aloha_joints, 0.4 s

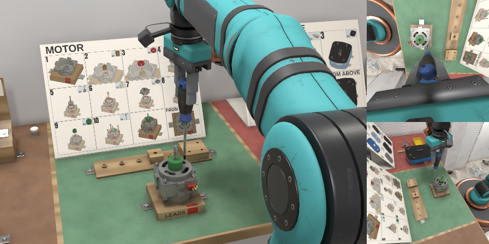R joints 15 -9 99 0 90 72, 545 -134 255, 0 -1 -100, 100 4 0, 33. Camera -180 280 655, 76 -43 -49, -48 -88 2
[0.267, -0.157, 1.727, -0.005, 1.568, 1.261, 0.30]

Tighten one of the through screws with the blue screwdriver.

[0.270, -0.153, 1.727, 0.002, 1.573, 2.296, 0.01]
